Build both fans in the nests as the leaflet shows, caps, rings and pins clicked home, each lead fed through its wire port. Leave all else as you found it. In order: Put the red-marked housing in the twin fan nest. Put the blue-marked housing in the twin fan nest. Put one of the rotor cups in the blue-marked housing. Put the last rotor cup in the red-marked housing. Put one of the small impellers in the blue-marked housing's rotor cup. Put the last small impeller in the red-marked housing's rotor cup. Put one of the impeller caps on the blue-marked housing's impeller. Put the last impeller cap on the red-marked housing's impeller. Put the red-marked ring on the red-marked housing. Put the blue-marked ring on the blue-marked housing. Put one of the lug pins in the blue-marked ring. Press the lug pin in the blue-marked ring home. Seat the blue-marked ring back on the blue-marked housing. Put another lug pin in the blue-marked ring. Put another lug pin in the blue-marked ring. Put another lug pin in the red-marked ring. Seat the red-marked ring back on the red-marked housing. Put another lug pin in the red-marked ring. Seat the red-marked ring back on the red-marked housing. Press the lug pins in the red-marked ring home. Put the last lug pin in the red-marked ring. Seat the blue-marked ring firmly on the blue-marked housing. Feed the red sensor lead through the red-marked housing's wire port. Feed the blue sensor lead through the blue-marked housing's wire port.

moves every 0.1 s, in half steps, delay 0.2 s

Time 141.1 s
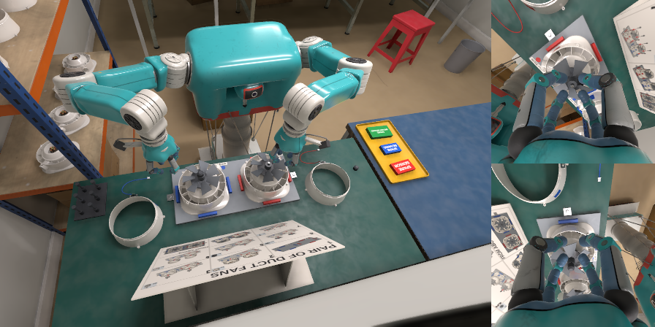C557 R454647338500600500561500579029t500479623i521500623m500521623r479500623e396617376 L539648350500600500543500410027t500520623i521500623m500479623r479500623e587611401

L540508511
L566514518
R498496501 L577522522
R497498503 L589526523
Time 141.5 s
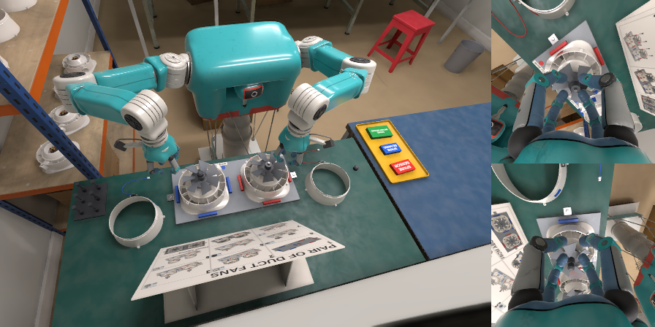C557 R454647338500600500560500580029t500479623i521500623m500521623r479500623e397617376 L544649351500600500543500410027t500520623i521500623m500479623r479500623e592612402

L594524524
L594524524
L594526524
L596528525
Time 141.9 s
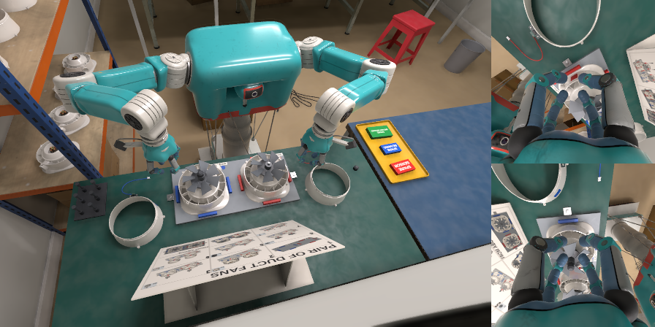C557 R454647338500600500560500580029t500479623i521500623m500521623r479500623e396617376 L563655355500600500543500410027t500520623i521500623m500479623r479500623e610615408

L594528527
L594528527
L596528525
L594530524
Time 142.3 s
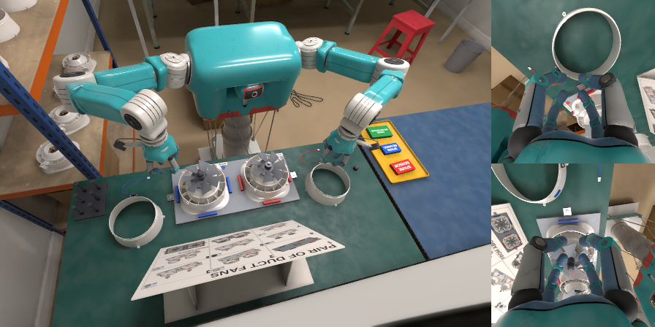C557 R454647338500600500561500580029t500479623i521500623m500521623r479500623e396617376 L584661360500600500543500410027t500520623i521500623m500479623r479500623e626620417

R500498500 L593532525
R503496500 L588534526
L580534522499500498500
L557532516
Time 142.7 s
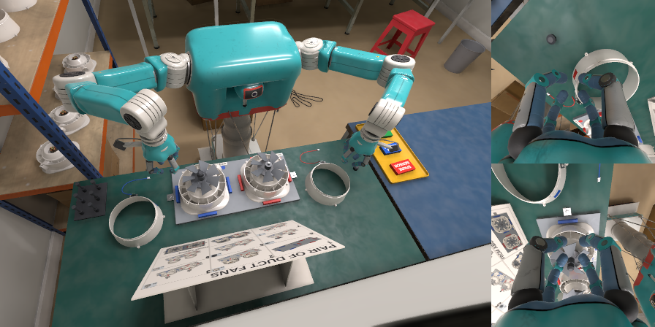C557 R454647338500600500561500579029t500479623i521500623m500521623r479500623e396617376 L605669366499600500543500410027t500520623i521500623m500479623r479500623e638624429

R498498501 L532526510
L514514504
L504502502
hold
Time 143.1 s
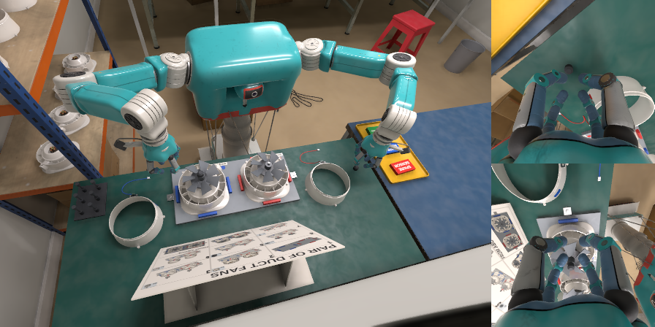C557 R454647338500600500561500579029t500479623i521500623m500521623r479500623e397617376 L617676369500600500543500410027t500520623i521500623m500479623r479500623e644628436

hold
hold
hold
hold
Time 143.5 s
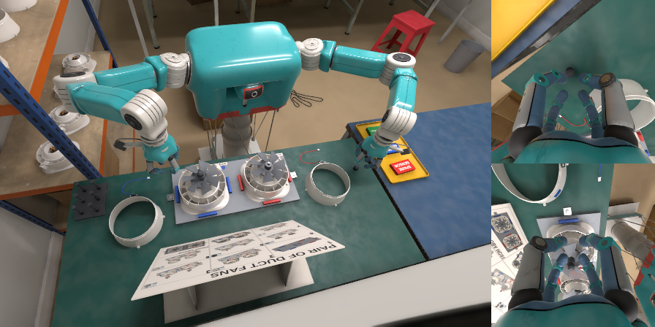C557 R454647338500600500561500579029t500479623i521500623m500521623r479500623e397617376 L618677369500600500543500410027t500520623i521500623m500479623r479500623e644628437

L499520506
L499542511
L502550512
L501544504500500500500
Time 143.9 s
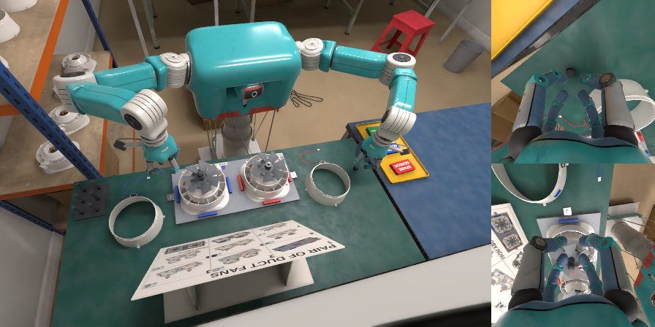C557 R454647338500600500561500579029t500479623i521500623m500521623r479500623e397617376 L618679369500600499543500410027t500520623i521500623m500479623r479500623e644629437

L500524503
L500506503
hold
hold
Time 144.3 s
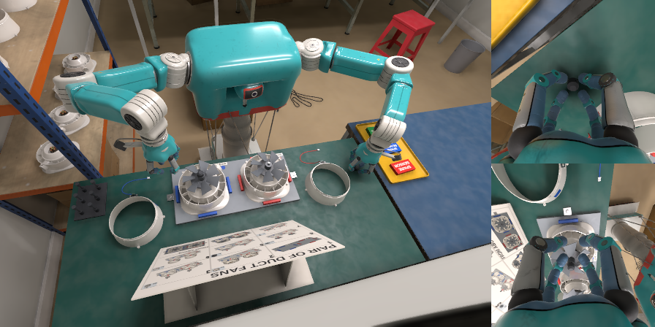C557 R454647338500600500561500579029t500479623i521500623m500521623r479500623e397617376 L618688371500600500543500410027t500520623i521500623m500479623r479500623e645633438

hold
Lt500496500i496500500m500504500r504500500
hold
Lt500496500i496500500r504500500
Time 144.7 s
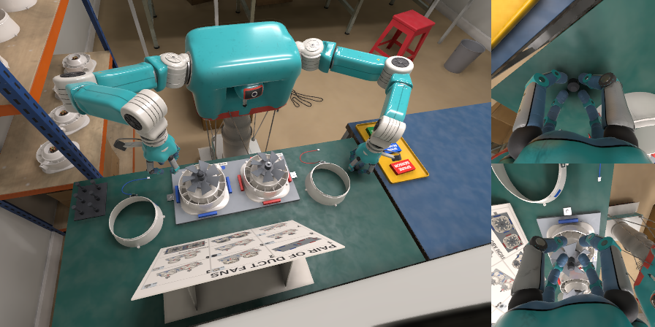C557 R454647338500600500561500579029t500479623i521500623m500521623r479500623e397617376 L618688371500600500543500410027t500520623i521500623m500479623r479500623e645633438

Lt500496500i495500500m500504500r505500500
Lt500496500m500504500r505500500
Lt500496500i495500500m500504500r505500500
Lt500499500i495500500m500502500r503500500
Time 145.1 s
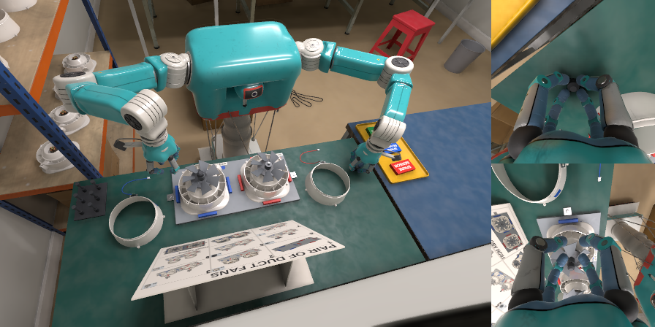C557 R454647338500600500561500579029t500479623i521500623m500521623r479500623e397617376 L618688371500600500543500410019t500515623i516500623m500483623r484500623e645633438

Lt500496498i493500497m500507497r507500497
L498498501t500488492i481500488m500519489r519500488
Lt500480487i472500479m500528480r529500479
L498488501t500480487i471500478m500529479r530500478
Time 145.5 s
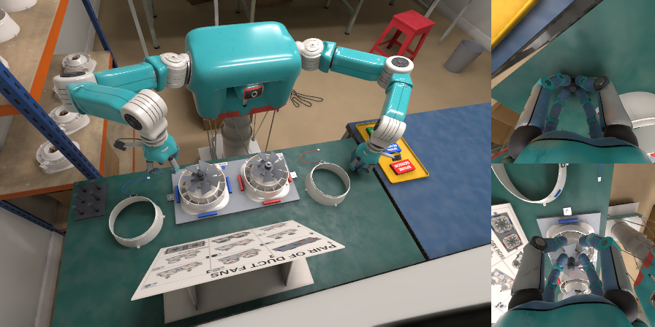C557 R454647338500600500561500579029t500479623i521500623m500521623r479500623e397617376 L618688371500600500543500410015t500514623i514500624m500485623r486500624e645632438

Re502500499 L496470501i472500479e496482498
L479452496
L452444492
L429440488
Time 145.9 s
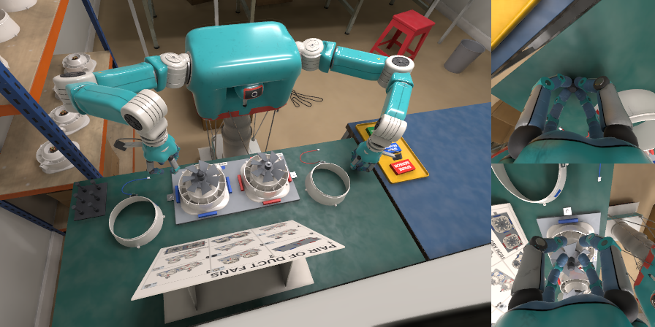C557 R454647338500600500561500579029t500479623i521500623m500521623r479500623e397617376 L618686370500600500543500410011t500512622i512500622m500487622r487500623e645631437

L413442486
L406446483
L404450483
L401452483
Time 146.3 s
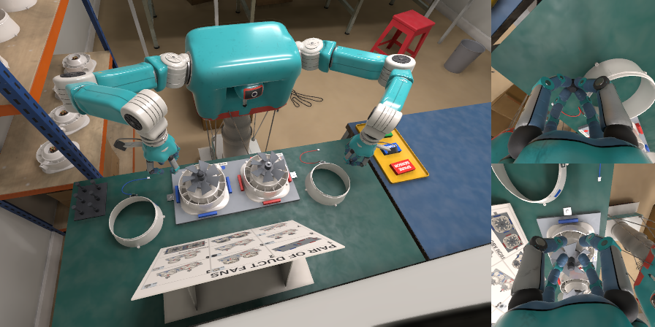C557 R454647338500600500561500579029t500479623i521500623m500521623r479500623e397617376 L604674368500600500543500410011t500512622i512500622m500487622r487500623e639626430

L401456483501500502500
L399456484
L401458483
L401460483
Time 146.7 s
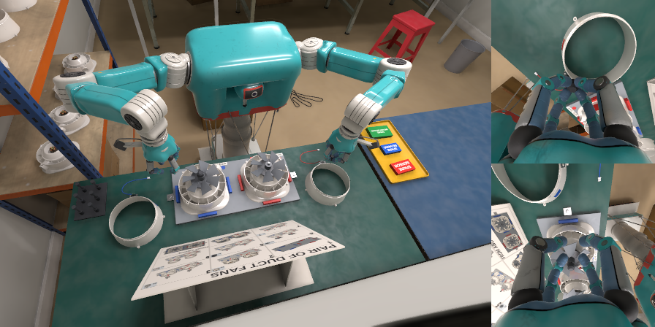C557 R454647338500600500561500579029t500479623i521500623m500521623r479500623e397617376 L582664364500600500543500410011t500512622i512500622m500487622r487500623e628621418

L399462484
L398462483
L398464483
L399468484
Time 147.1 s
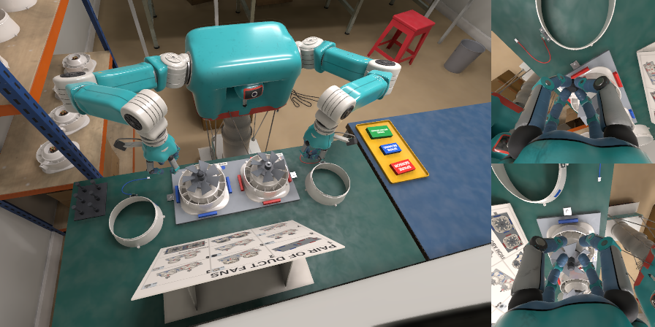C557 R454647338500600500561500579029t500479623i521500623m500521623r479500623e397617376 L563656360500600500543500410011t500512622i512500622m500487622r487500623e611616408

L404474483
L422486486
L448498493
L473502496
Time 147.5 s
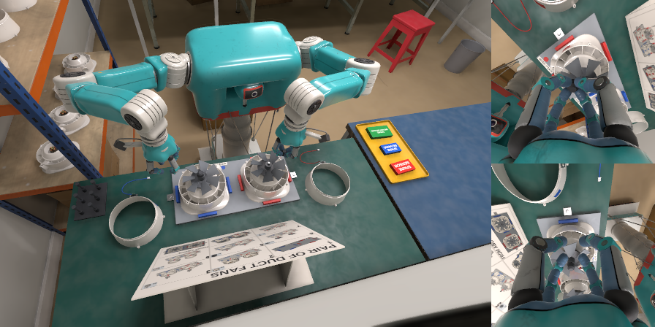C557 R454647338500600500561500579029t500479623i521500623m500521623r479500623e397617376 L538648355500600500543500410011t500512622i512500622m500487622r487500623e590612401

L489502499
hold
hold
L501496502
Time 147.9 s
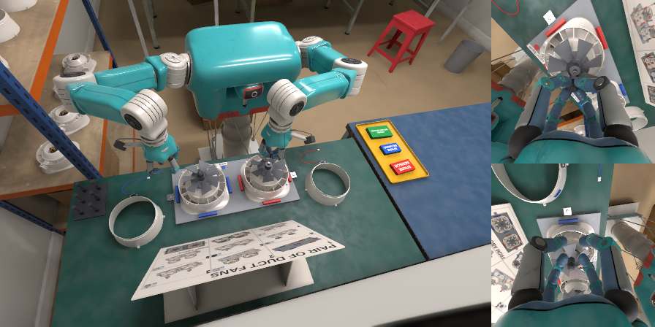C557 R454647338500600500561500579029t500479623i521500623m500521623r479500623e397617376 L530649354500600500543500410011t500512622i512500622m500487622r487500623e583612400

hold
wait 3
L500514497
L499530496t500482488m499527480r529500478
L500530497
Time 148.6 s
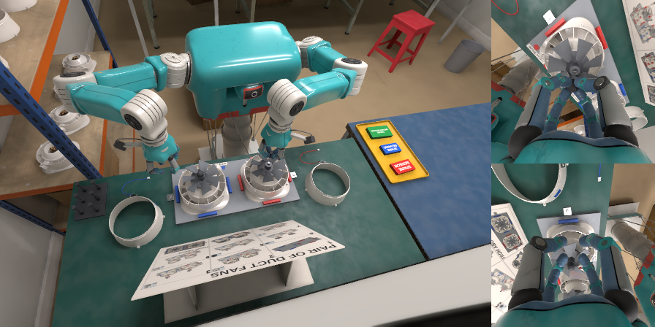C557 R454647338500600500561500579029t500479623i521500623m500521623r479500623e397617376 L530649354500600500543500410011t500512622i512500622m500487622r487500623e583612400

L500522500
L500520503
L500520503
L500518500
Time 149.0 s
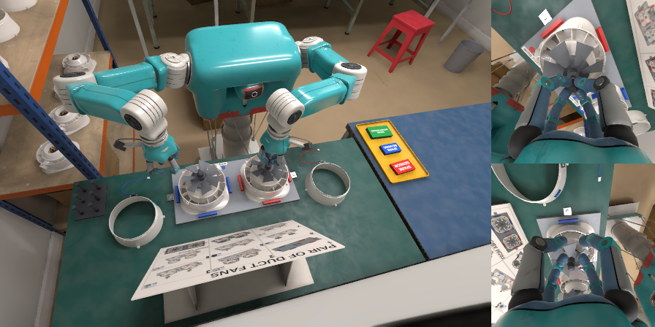C557 R454647338500600500561500579029t500479623i521500623m500521623r479500623e397617376 L530655353500600500543500410011t500512622i512500622m500487622r488500622e584615399

L498518501
L500518503
L500524503m499527481
L498524501
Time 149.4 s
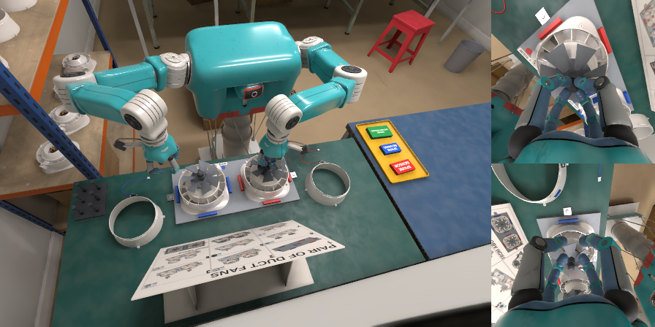C557 R454647338500600500561500579029t500479623i521500623m500521623r479500623e397617376 L530659353500600500543500410011t500512622i512500622m500487622r488500622e585617399

L500518500
L501504502
L500490503
L500488503
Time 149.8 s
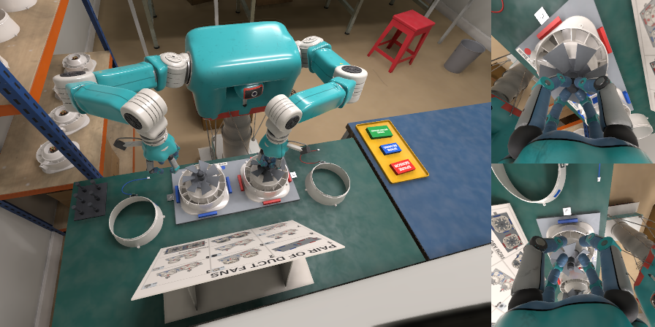C557 R454647338500600500561500579029t500479623i521500623m500521623r479500623e397617376 L530660353499600499543499410011t500512621i512500622m500487621r488500622e585617399

hold
L498498501
L500506500
hold
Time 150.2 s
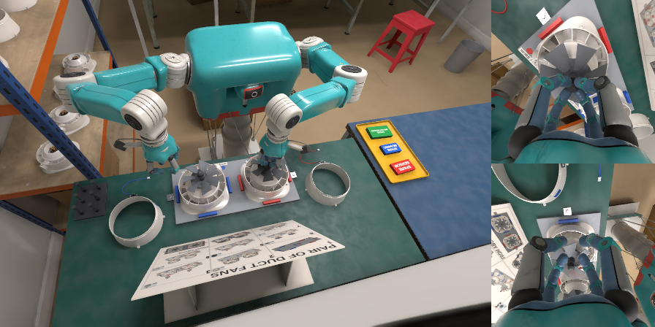C557 R454647338500600500561500579029t500479623i521500623m500521623r479500623e397617376 L530659353500600500543500410011t500512622i512500622m500487622r488500622e585617399

L500500503
hold
hold
Lt500490494i485500491m500515491r516500491
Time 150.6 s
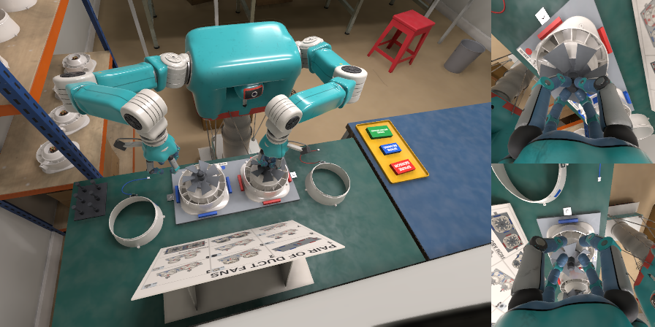C557 R454647338500600500561500579029t500479623i521500623m500521623r479500623e397617376 L530660353500600500543500410011t500512621i512500622m500487622r488500622e585617399

L500498503t500501500i499500500m500501500r501500500
L500496503t500501500i501500500m500499500r499500500
Lt500502500i502500500m500498500r498500500
L498496501t500503499i503500499m500497499r497500499
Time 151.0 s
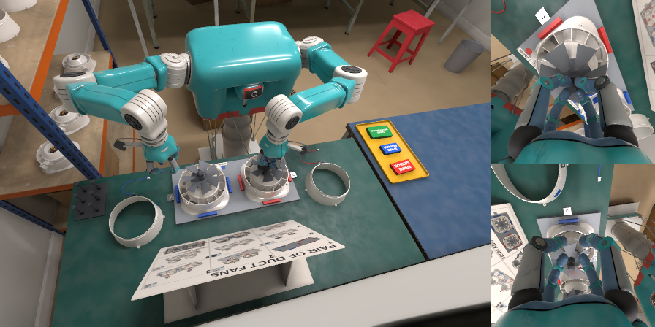C557 R454647338500600500561500579029t500479623i521500623m500521623r479500623e397617376 L530659353500600500543500410013t500513622i513500622m500486622r487500623e585617399

L498494501t500508500i509500500m500492500r491500500
L500484503t500518501i518500500m500482501r482500500
L501472502t500524502i524500501m500476502r476500501
L511462501t500527501i528500501m500472501r473500501
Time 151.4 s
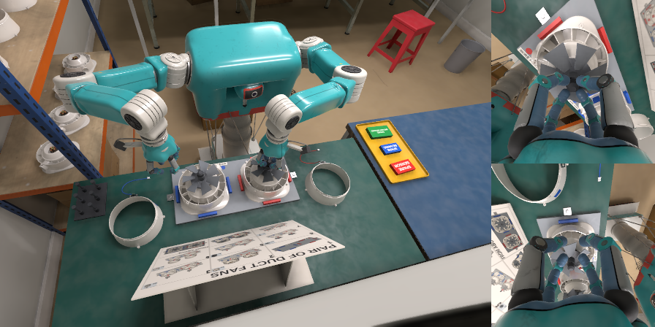C557 R454647338500600500561500579029t500479623i521500623m500521623r479500623e397617376 L530659353500600500543500410021t500517621i517500622m500483622r483500622e585617399

L524456501500504500500t500527500i529500500m500471500r472500500
L548462499500512500500t500528500i529500500m500471500r471500500
L571472499499520498500t500527498i529500498m500471498r471500498
L580488497500528500500t500526494i528500493m500472492r471500493
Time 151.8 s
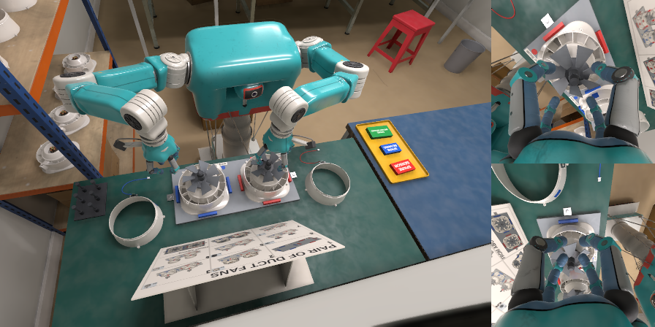C557 R454647338500600500561500579029t500479623i521500623m500521623r479500623e397617376 L532653353500600500542500409072t500543624i542500624m500458624r459500624e585613400

L577500496500534500500t500519492i521500491m500479491r479500491
L571508499500536500500t500512494i513500493r487500493
L568512498499536498500t500507496
L567516497499536498500
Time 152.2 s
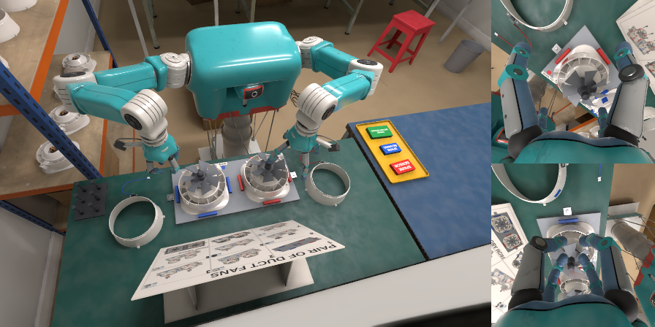C557 R454647338500600500561500579029t500479623i521500623m500521623r479500623e397617376 L549649352500600500522500403126t500580619i579500619m500421619r421500619e597613403

L566522498500536500500t500500499
L563526498500536500500t500499500
L563528498500536500500
L558530499500536500500
